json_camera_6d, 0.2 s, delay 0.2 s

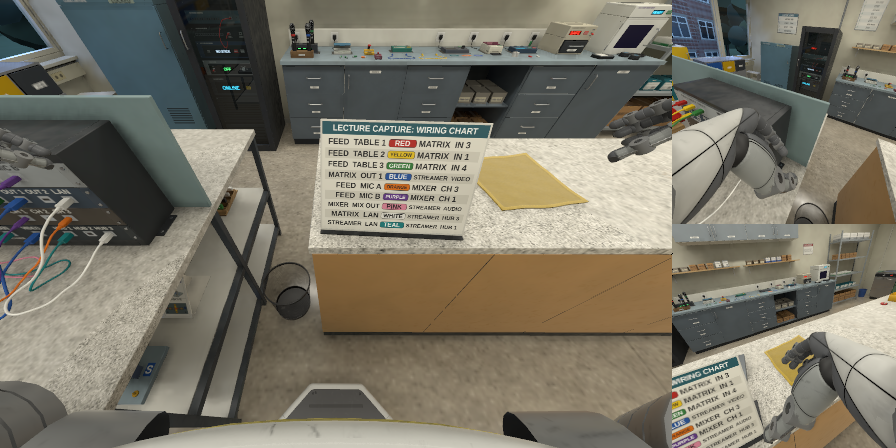R 452 -137 352, -46 20 86, 69 -53 49, 92, tips 10 -4 134, 25 105 136, 7 104 135, -12 102 131. L -472 -109 354, 46 17 87, 71 53 -47, 16, tips 15 -28 134, 16 -74 135, 7 -46 80, -11 -44 71. Base. Head 0 48. Camera 1412, 0 -67 -74
{"right": {"position": [0.452, -0.137, 0.352], "rotation": [-0.558, -0.823, -0.107, 0.689, -0.531, 0.493], "gripper": 0.092, "thumb": [0.010, -0.004, 0.134], "index": [0.025, 0.105, 0.136], "middle": [0.007, 0.104, 0.135], "ring": [-0.012, 0.102, 0.131]}, "left": {"position": [-0.472, -0.109, 0.354], "rotation": [0.541, -0.833, -0.117, 0.706, 0.525, -0.475], "gripper": 0.016, "thumb": [0.015, -0.028, 0.134], "index": [0.016, -0.074, 0.135], "middle": [0.007, -0.046, 0.080], "ring": [-0.011, -0.044, 0.071]}, "base": [0.000, 0.000, 0.000], "head": [0.001, 0.836]}

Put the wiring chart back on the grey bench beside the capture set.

{"right": {"position": [0.369, -0.212, 0.391], "rotation": [-0.735, -0.678, -0.001, 0.520, -0.564, 0.642], "gripper": 0.061, "thumb": [0.013, 0.013, 0.134], "index": [0.025, 0.089, 0.135], "middle": [0.007, 0.086, 0.135], "ring": [-0.012, 0.085, 0.131]}, "left": {"position": [-0.473, -0.109, 0.356], "rotation": [0.541, -0.833, -0.117, 0.706, 0.525, -0.475], "gripper": 0.016, "thumb": [0.015, -0.028, 0.134], "index": [0.016, -0.073, 0.135], "middle": [0.007, -0.047, 0.080], "ring": [-0.011, -0.044, 0.071]}, "base": [0.000, 0.000, 0.000], "head": [0.001, 0.833]}
